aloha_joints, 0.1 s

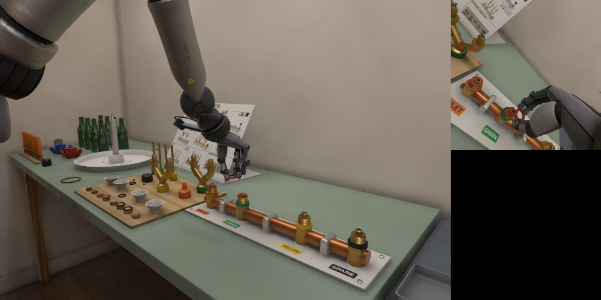R joints 156 38 -28 122 7 18 -34, 419 -386 118, 2 0 -100, 93 -38 2, 16, tips 13 24 105, 20 52 105, 5 53 105, -8 36 47. Torso joints 761. Base. Camera -184 -717 318, 85 49 -20, 50 -87 -1
[2.729, 0.672, -0.484, 2.121, 0.122, 0.309, -0.593, 0.20, 0.013, 0.024, 0.105, 0.020, 0.052, 0.105, 0.005, 0.053, 0.105, -0.008, 0.036, 0.047, 0.761, 0.000, 0.000, 0.000]

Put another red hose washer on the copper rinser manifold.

[2.733, 0.719, -0.577, 1.975, 0.120, 0.222, -0.576, 0.02, 0.014, 0.034, 0.102, 0.019, 0.048, 0.103, 0.005, 0.046, 0.103, -0.008, 0.036, 0.047, 0.761, 0.000, 0.000, 0.000]
